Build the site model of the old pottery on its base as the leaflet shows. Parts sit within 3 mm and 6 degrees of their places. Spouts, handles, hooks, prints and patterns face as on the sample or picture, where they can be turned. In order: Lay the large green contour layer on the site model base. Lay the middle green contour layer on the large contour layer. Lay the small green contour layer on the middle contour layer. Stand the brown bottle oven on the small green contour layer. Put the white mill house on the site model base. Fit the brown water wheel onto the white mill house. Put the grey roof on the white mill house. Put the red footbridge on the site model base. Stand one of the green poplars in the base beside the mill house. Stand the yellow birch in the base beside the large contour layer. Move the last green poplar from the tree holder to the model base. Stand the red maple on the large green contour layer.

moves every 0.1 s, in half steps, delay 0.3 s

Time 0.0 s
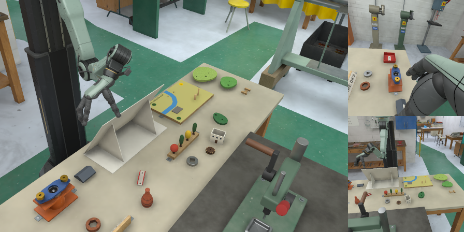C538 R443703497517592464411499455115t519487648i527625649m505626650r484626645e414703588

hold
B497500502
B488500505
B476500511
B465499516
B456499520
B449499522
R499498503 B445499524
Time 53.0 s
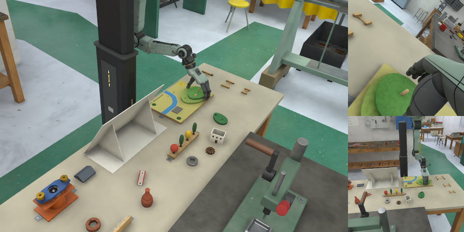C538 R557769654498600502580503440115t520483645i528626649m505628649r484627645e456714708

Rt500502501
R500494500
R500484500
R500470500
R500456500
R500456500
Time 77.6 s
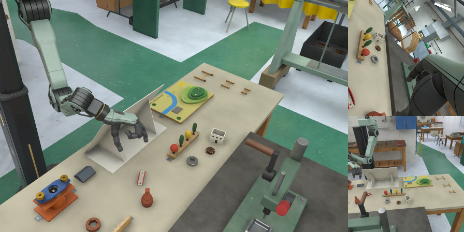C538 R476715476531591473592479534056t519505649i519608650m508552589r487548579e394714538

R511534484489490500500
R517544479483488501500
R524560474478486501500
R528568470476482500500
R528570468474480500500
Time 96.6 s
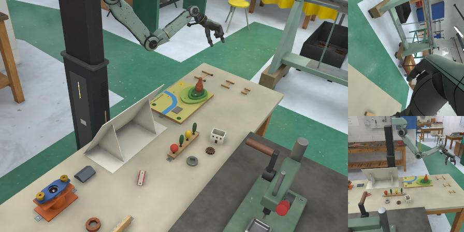C538 R590726745542576451576499565059t519503649i520609650m508553589r487548579e481716711

B515500504
B508500503
hold
hold
hold
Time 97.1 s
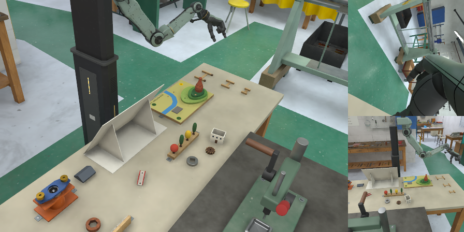C538 R595726761544576452574499567059t519503649i520609650m508553589r487548579e485716721

hold
hold
R499502487500502500500
R498504470500504500500
R497506449500508500500
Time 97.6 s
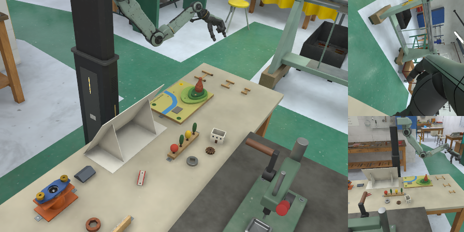C538 R595726761544576453574499567059t519503649i520609650m508553589r487548579e485716721

R495510433500512500500
R494514415500516500500
R495514404500516500500
R495516398500516500500
R492516397498518501500
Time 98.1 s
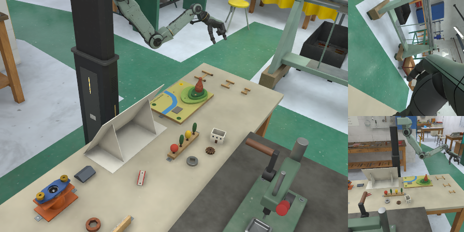C538 R594728748541576450579498561059t519503649i520609650m508553589r487548579e482720715

R493514398498518501500
R495514398498518501500
R495516398498518501500
R495516398500518500500
R493514398500518500500
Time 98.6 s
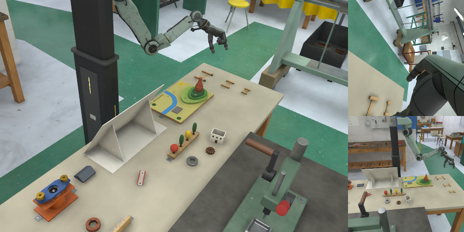C538 R592732720532577444588499548059t519503649i520609650m508553589r487548579e478726704

R493514398498518501500
R493516398498518501500
R495514398500518500500
R495514398500518500500
R495516398498518501500
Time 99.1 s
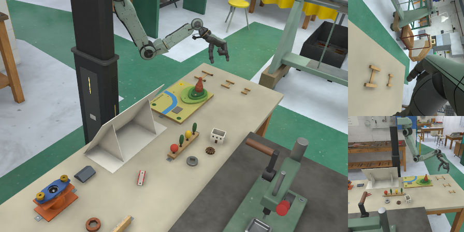C538 R589736691521577440595499533059t519503649i520609650m508553589r487548579e475728695

R493516398498518501500
R493514398497516499500
R495514398497516499500
R495514398500518500500
R495514398500518500500
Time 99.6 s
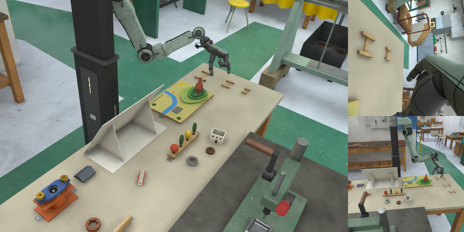C538 R587741662511577437599499516059t519503649i520609650m508553589r487548579e474729687

R495516398500518500500
R493514398498516501500
R493514398498516501500
R495514398499518498500
R495514398499518498500
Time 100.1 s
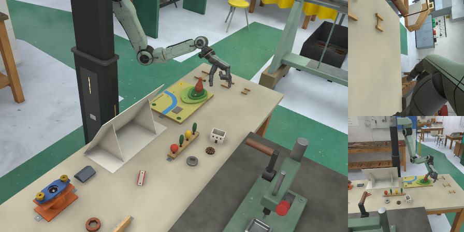C538 R585745634500577436600500500059t519503649i520609650m508553589r487548579e476728679

R495514398498516501500
R495514398498516501500
R494514396499516498500
R494516396500516500500
R495514398500518500500
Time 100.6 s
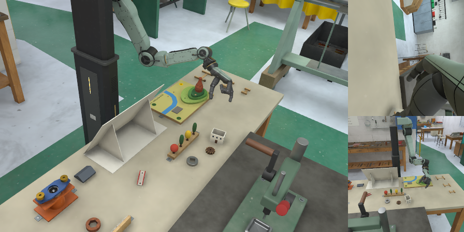C538 R583749605489577437599500483059t519503649i520609650m508553589r487548579e481724669

R496512401497516499500
R495512413497514499500
R495510428500512500500
R498506451500508500500
R500502470499504498500
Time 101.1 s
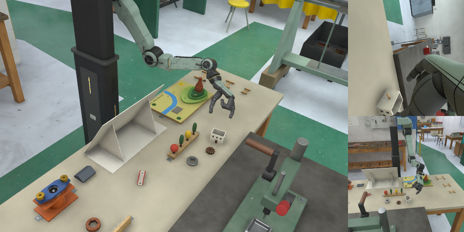C538 R581753577479577439595500467059t519503649i520609650m508553589r487548579e489716657

R499500487
hold
hold
hold
R502500499
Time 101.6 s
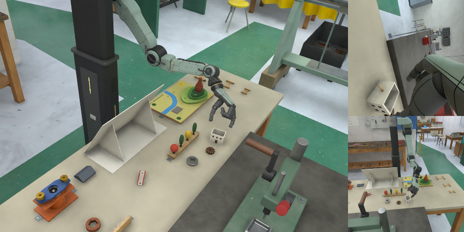C538 R580755567476577441593500462059t519503649i520609650m508553589r487548579e491713653

R503500501
hold
hold
hold
R498510496
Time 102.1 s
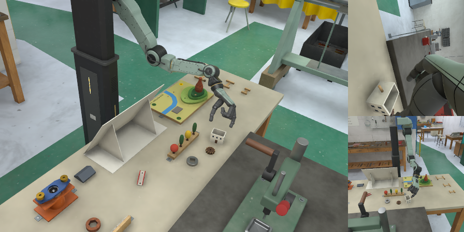C538 R581755567476577441593500462059t519503649i520609650m508553589r487548579e491713653

R498522490
R496534482
R495544478498500501500
R494546481
R494542485
